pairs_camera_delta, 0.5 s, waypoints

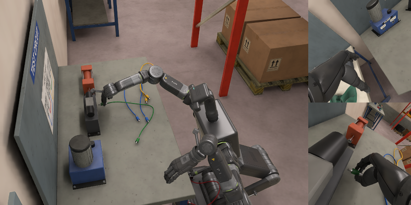R -327 3 2014, -19 75 63, -17 -66 73, 11, tips 15 31 124, 25 58 126, 6 57 125, -10 43 56, -22 42 51. L 112 317 1361, -1 74 67, 98 -14 16, 96, tips 15 12 123, 21 -106 124, 4 -106 125, -13 -107 122, -28 -104 102. Base. Camera 2264, 1 -74 -67

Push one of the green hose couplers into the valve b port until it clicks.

R: position x=-6 y=+0 z=+1 grip=-11 thumb thumb_x=+2 thumb_y=+15 thumb_z=-5 index index_x=-2 index_y=-9 index_z=-3 middle middle_x=+0 middle_y=-6 middle_z=-2 ring ring_x=+0 ring_y=+0 ring_z=+0 little little_x=+1 little_y=+0 little_z=+0 | L: position x=+0 y=+0 z=+0 | base forward=+0 left=+0 turn_left=+0.0
